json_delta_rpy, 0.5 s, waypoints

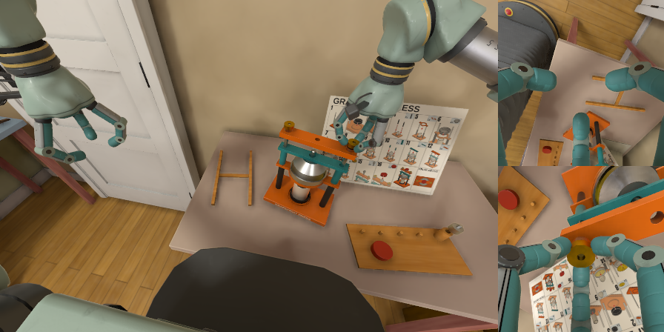R 503 -154 299, 0 0 -100, 94 35 0, 22, tips 0 -19 145, 17 10 146, -16 10 146. L 333 372 339, 1 0 -100, 64 77 0, 50, tips 0 33 133, 28 -16 134, -28 -16 134. Base. Camera 104 17 601, 67 14 -73, 20 -98 0

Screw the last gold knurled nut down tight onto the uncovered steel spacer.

{"right": {"position": {"x": 0.1, "y": -0.2, "z": 0.4}, "rotation": {"roll": 0.0, "pitch": 0.1, "yaw": 12.2}, "grip": 0.20, "thumb": {"thumb_x": 0.0, "thumb_y": -3.9, "thumb_z": 0.3}, "index": {"index_x": 2.4, "index_y": 1.2, "index_z": 0.2}, "middle": {"middle_x": -2.4, "middle_y": 1.4, "middle_z": 0.1}}, "left": {"position": {"x": -0.5, "y": 0.0, "z": 0.2}, "thumb": {"thumb_x": 0.0, "thumb_y": 0.1, "thumb_z": 0.0}, "index": {"index_x": 0.3, "index_y": -0.1, "index_z": 0.1}, "middle": {"middle_x": 0.4, "middle_y": -0.2, "middle_z": 0.1}}, "base": {"forward": -0.1, "left": 0.2, "turn_left": 0.0}}
